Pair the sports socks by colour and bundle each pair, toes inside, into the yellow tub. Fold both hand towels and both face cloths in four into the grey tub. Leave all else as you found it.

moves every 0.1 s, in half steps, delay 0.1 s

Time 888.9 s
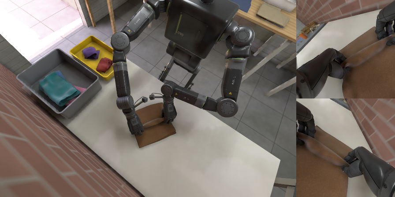C565 R503716301513599502541496409006t516539622i520560625m504561625r487558622l472558610e475639391 L541717316490599492467504594006t516460622i522439625m504439625r487442622l473442609e609659316

Li498519492m500510496
Rr500497499
Rt503529485 Lr501507497
R499494506 L501494504
R499478506e490476500 L501476504
R500462503500500500500m500489496 L501462502500498500500i499520493
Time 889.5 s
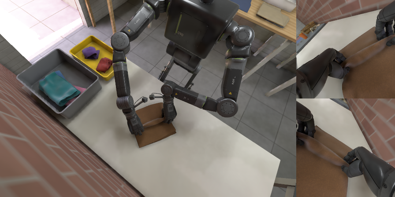C565 R503716301512599502541496409006t516539623i522560625m504561625r487557622l472557610e474639392 L540716316490599493467504594006t516460622i521439625m504440625r487444622l473443609e609659316

R500452500 L501454502
R500452503497500500500t503530485 L501454502497500500500
R500452503i498481492r500498499l500499500 L501454504t504470485i500520492m501510496l500501500
R500454503497500500500 L500454503e488470484
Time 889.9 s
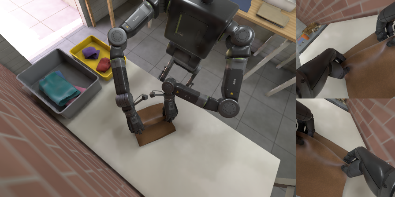C565 R503708301512599501541496409006t516539623i522559625m504561625r487556622l472557610e471632392 L541708316490599492467504594006t516461623i520440626m504440625r488445621l473443609e609657314

R498454501496502498500 L499452498496500498500e483450475
R496454501495504496500r500498500 L501454494495502496500i499521492l500501500e481438472
R494452499495504496500 L499454493493506498500m500511496e483438475
R493452501492506496500 L497452490492506496500e486442478
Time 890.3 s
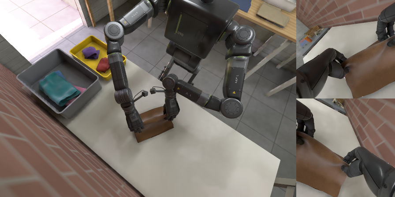C565 R502699301514599498539493408006t516539623i521560625m503561625r487556622l472556610e468626394 L541699315491599490468507594006t517461623i523440626m504440625r488445621l473444609e606648310

R490452500490508497500 L495452486490508497500t502469485l500501500e486446483
R490454500490510497500 L493454485490510497500e491450485
R489456499492510496500 L493456485490512497500t501468484m501511495e492446486
R489456499492510496500m501488495 L492456483490512497500i495521491l500501500e493442488
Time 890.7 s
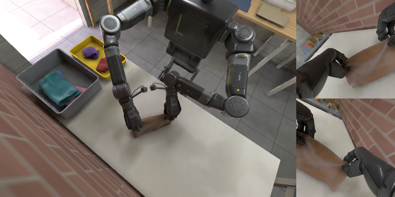C565 R500689300516598491534486407006t516540623i521560625m503561626r487556623l472556610e464620397 L540690312492598484473514595005t519461623i525441626m504440626r488447620l473445609e604636306

R489456499490512497500 L491458485492510499500e491436489
R488460501492512499500e493454508 L489460486493510498500i494521491e493438491
R488462504493512498500 L487460487494512499500e494442495
R485462504494514499500 L485460487494514499500e499448496
